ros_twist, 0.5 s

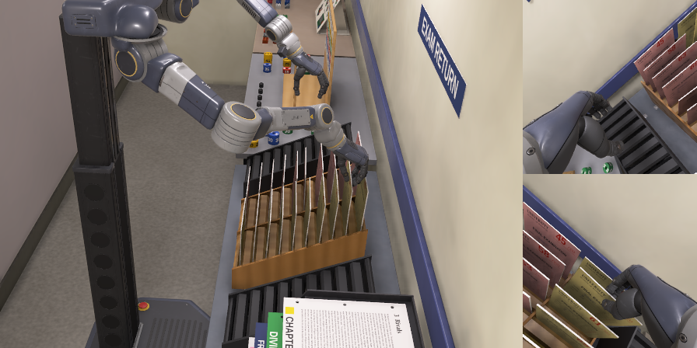R 624 -102 1066, 0 5 -100, 99 16 1, 0, tips 15 39 124, 21 53 125, 4 51 125, -12 48 122, -28 49 109. L 511 332 1120, 0 0 -100, -99 11 0, 60, tips 15 -9 125, 21 -84 125, 4 -85 126, -12 -85 122, -28 -87 109. Base. Camera 422 -1627 2014, -3 85 -53, 100 5 3

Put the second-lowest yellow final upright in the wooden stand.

right_twist: {linear: {x: -0.006, y: 0.023, z: -0.058}, angular: {x: -0.12, y: 0.00, z: 0.00}}
right_gripper: {position: 0.000}
right_thumb: {thumb_x: 0.000, thumb_y: 0.000, thumb_z: 0.000}
right_index: {index_x: 0.000, index_y: 0.000, index_z: 0.000}
right_middle: {middle_x: 0.000, middle_y: 0.000, middle_z: 0.000}
right_ring: {ring_x: 0.000, ring_y: 0.000, ring_z: 0.000}
right_little: {little_x: 0.000, little_y: 0.000, little_z: 0.000}
left_twist: {linear: {x: 0.000, y: 0.001, z: 0.000}, angular: {x: 0.00, y: 0.00, z: 0.00}}
left_gripper: {position: 0.060}
left_thumb: {thumb_x: 0.000, thumb_y: 0.000, thumb_z: 0.000}
left_index: {index_x: 0.000, index_y: 0.000, index_z: 0.000}
left_middle: {middle_x: 0.000, middle_y: 0.000, middle_z: 0.000}
left_ring: {ring_x: 0.000, ring_y: 0.000, ring_z: 0.000}
left_little: {little_x: 0.000, little_y: 0.000, little_z: 0.000}
cmd_vel: {linear: {x: 0.000, y: 0.000}, angular: {z: 0.000}}
